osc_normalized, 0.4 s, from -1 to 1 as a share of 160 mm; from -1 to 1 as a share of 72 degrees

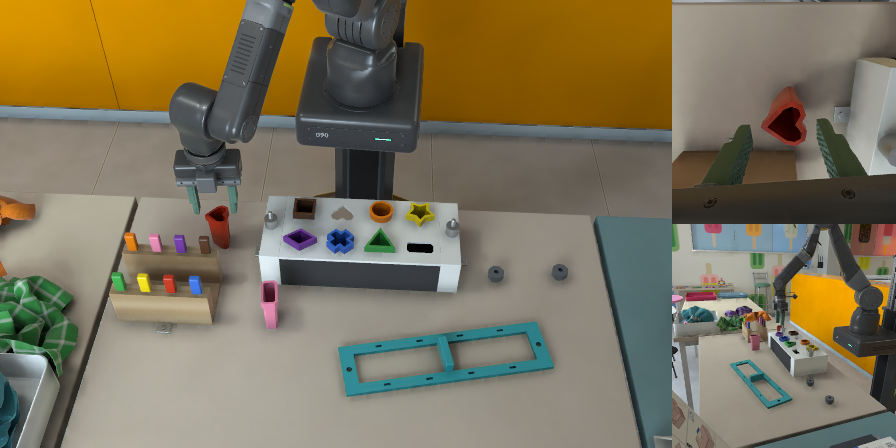R 453 -231 102, 0 0 -100, -14 99 0, 56. Base. Camera 1396 104 1125, -67 -8 -74, -11 99 0

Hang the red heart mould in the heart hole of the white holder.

[0.006, -0.005, -0.143, 0.000, 0.000, 0.004, -0.02, 0.000, 0.000, 0.000]
